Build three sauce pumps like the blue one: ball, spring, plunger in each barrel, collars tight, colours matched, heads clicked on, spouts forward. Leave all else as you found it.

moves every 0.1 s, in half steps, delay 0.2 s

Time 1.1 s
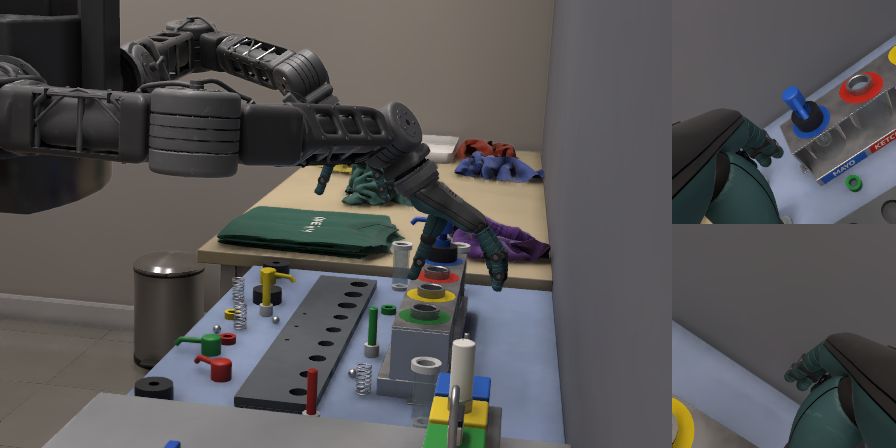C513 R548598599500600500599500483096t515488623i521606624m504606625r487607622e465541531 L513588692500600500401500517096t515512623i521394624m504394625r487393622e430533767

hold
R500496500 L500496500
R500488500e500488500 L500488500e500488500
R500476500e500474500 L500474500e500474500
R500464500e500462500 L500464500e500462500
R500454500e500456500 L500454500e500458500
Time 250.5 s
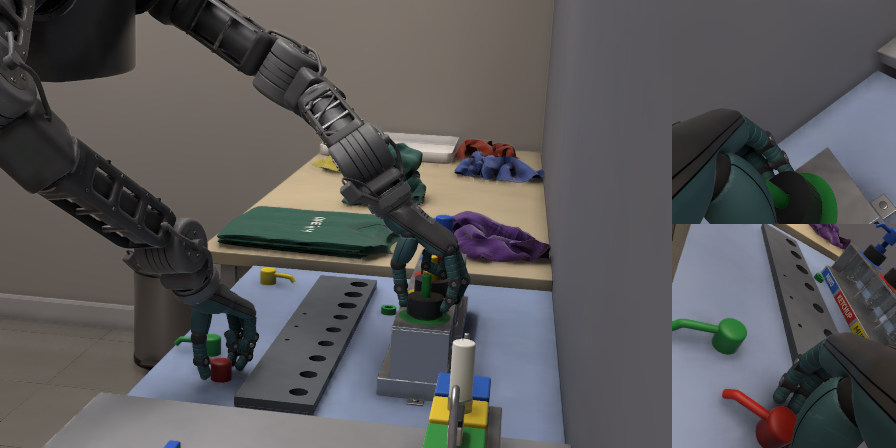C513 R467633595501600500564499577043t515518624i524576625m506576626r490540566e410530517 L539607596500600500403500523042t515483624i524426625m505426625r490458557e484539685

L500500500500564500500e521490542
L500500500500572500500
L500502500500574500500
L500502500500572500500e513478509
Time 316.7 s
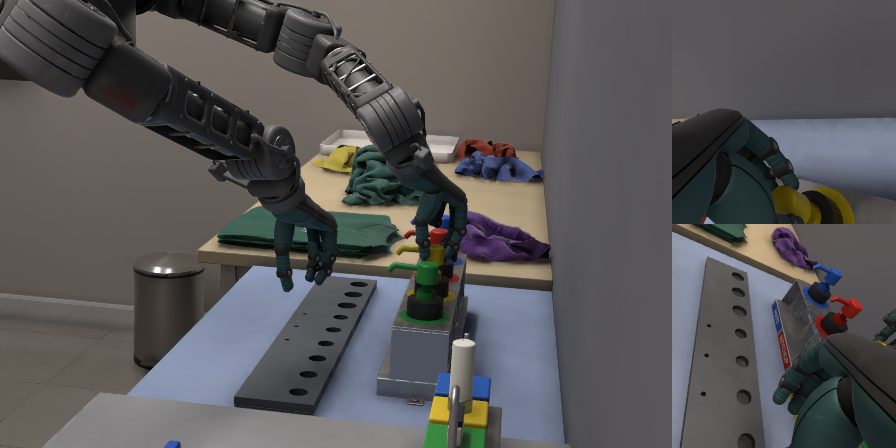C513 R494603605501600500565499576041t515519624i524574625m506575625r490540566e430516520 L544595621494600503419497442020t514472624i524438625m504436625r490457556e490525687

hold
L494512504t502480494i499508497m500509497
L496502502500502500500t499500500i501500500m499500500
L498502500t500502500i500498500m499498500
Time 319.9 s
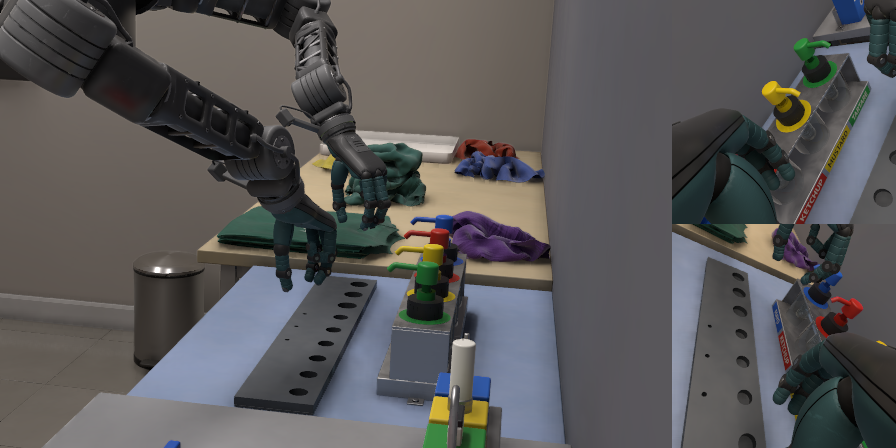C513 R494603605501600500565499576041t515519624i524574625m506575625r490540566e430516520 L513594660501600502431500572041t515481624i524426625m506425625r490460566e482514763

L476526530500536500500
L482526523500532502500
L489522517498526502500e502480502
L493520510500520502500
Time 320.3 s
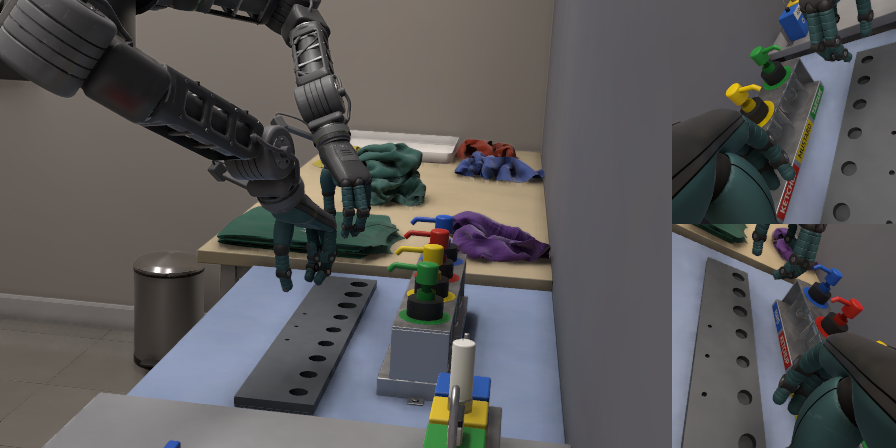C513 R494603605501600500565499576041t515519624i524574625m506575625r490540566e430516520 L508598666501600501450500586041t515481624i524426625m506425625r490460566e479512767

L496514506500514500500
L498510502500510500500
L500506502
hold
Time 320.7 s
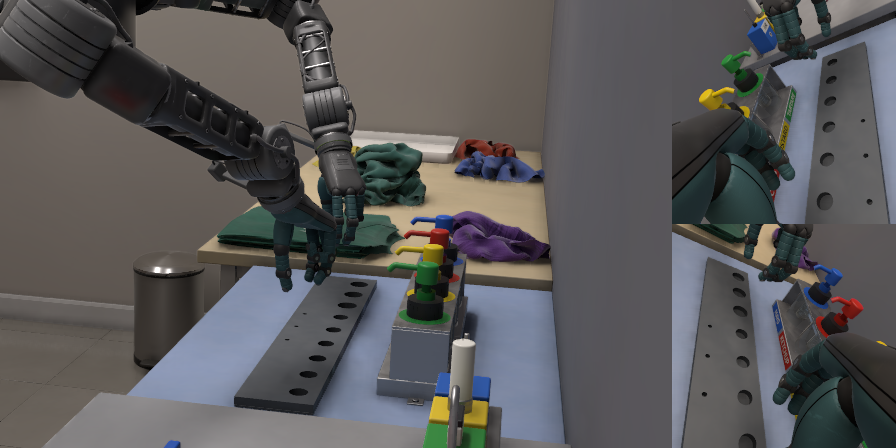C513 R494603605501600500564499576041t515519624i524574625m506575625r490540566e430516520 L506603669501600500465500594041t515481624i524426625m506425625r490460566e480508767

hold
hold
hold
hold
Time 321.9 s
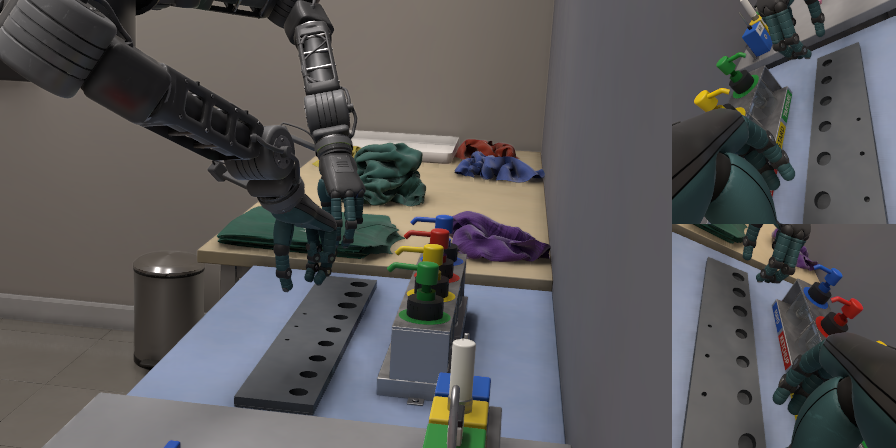C513 R494603605501600500565499576041t515519624i524574625m506575625r490540566e430516520 L506603669501600500466500594041t515481624i524426625m506425625r490460566e480508766

done
